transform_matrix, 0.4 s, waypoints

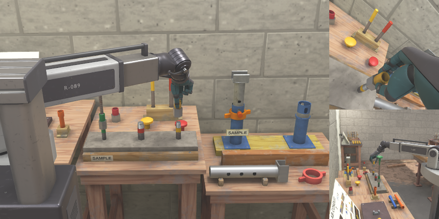R 495 -483 966, -1 0 -100, 99 -15 -1, 18, tips 15 31 122, 23 64 123, 7 64 123, -8 29 64, -17 31 57. Base. Camera -829 -454 1566, 90 1 -43, 1 -100 -2
matrix: 0.146 0.989 -0.007 0.495 0.989 -0.146 0.003 -0.483 0.002 -0.007 -1.000 0.966; gripper: 0.018; thumb: 0.015 0.031 0.122; index: 0.023 0.064 0.123; middle: 0.007 0.064 0.123; ring: -0.008 0.029 0.064; little: -0.017 0.031 0.057
base: 0.000 0.000 0.000

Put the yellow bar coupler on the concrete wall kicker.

matrix: 0.146 0.989 -0.007 0.495 0.989 -0.146 0.003 -0.484 0.002 -0.007 -1.000 0.955; gripper: 0.004; thumb: 0.017 0.050 0.115; index: 0.022 0.055 0.121; middle: 0.006 0.055 0.119; ring: -0.008 0.029 0.063
